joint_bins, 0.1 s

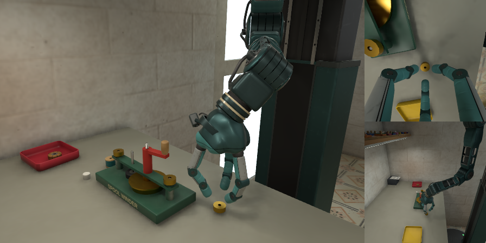R joints -44 -9 92 -40 -74 -99, 314 131 50, 0 0 -100, -88 48 0, 33, tips 0 -25 152, 22 13 152, -22 12 152. Torso joints 834. Base. Camera 628 484 340, -51 -80 -31, -84 54 0

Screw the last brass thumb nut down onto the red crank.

128 129 124 127 130 130 58 128 128 128 128 128 128 128 128 128 128 128 128 128
